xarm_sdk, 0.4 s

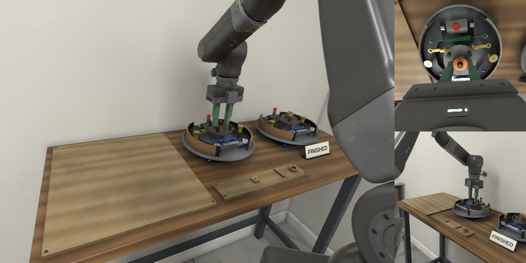R 562 239 94, 0 0 -100, 57 -82 0, 34. Base. Camera -142 242 386, 90 9 -43, 15 -99 9
arm.set_servo_cartesian([562.3, 239.3, 94.4, -179.9, 0.2, 34.7])
arm.set_gripper_position(266)
base.move(0.0, 0.0, 0.0)

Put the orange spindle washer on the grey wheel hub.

arm.set_servo_cartesian([561.5, 239.0, 93.4, -179.9, 0.2, 34.7])
arm.set_gripper_position(382)
base.move(0.1, -0.1, 0.0)
